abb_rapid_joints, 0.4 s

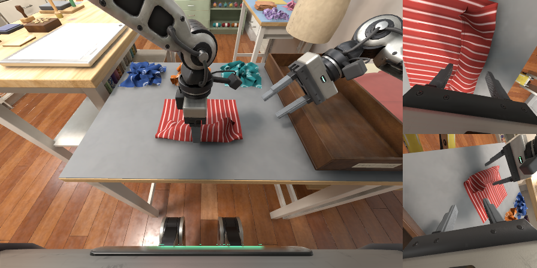R joints 74 65 -70 100 -53 79 -136, 409 -195 87, -14 70 -70, 25 71 66, 60. L joints 131 2 -133 105 -48 50 -22, 377 12 36, 0 0 -100, -100 4 0, 76. Torso joints 282. Base. Head 0 53. Camera 114 0 347, 61 0 -80, 0 -100 0
T_ROB_R: MoveAbsJ [74.0,64.7,-69.9,100.1,-53.4,79.2,-136.4], vmax, fine, tool0;
T_ROB_R: g_MoveTo 59.8;
T_ROB_L: MoveAbsJ [131.2,2.4,-133.2,104.9,-48.3,49.6,-22.2], vmax, fine, tool0;
T_ROB_L: g_MoveTo 75.9;
Set_torso [281.6];
Set_base [0.0,0.0,0.0];
Set_head [0.1,52.7];

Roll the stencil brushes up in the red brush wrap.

T_ROB_L: MoveAbsJ [129.0,0.6,-134.6,104.5,-50.0,47.0,-20.8], vmax, fine, tool0;
